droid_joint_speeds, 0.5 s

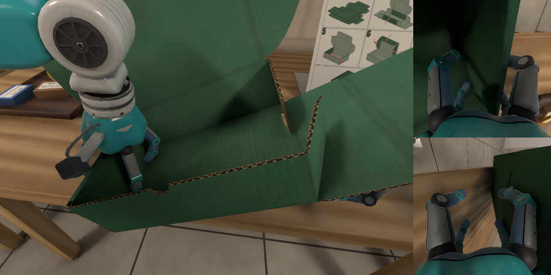R joints 24 53 -47 109 108 -45 -24, 356 -118 845, -1 89 -46, 70 34 63, 77, tips 0 -44 124, 44 0 123, 0 46 123, -44 0 123. L joints 51 39 -70 111 57 -96 32, 360 176 785, 2 15 -99, -69 71 10, 72, tips 0 44 123, 43 0 123, 0 -41 123, -44 0 123. Torso joints 450. Base. Head 7 42. Camera 157 10 1050, 74 9 -67, 12 -99 0

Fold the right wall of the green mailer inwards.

[0.60, 0.03, -0.44, 0.29, -0.88, -0.20, 1.24, 0.39, 0.000, 0.000, 0.000, 0.000, 0.000, 0.000, 0.000, -0.002, 0.000, 0.000, 0.000, 0.000, 0.00, 0.00, 0.00, 0.00, 0.00, 0.00, 0.00, 0.34, 0.000, 0.000, 0.000, 0.005, 0.000, 0.000, 0.000, -0.006, -0.001, 0.000, 0.000, 0.000, 0.000, 0.000, 0.000, 0.000, 0.00, 0.00]
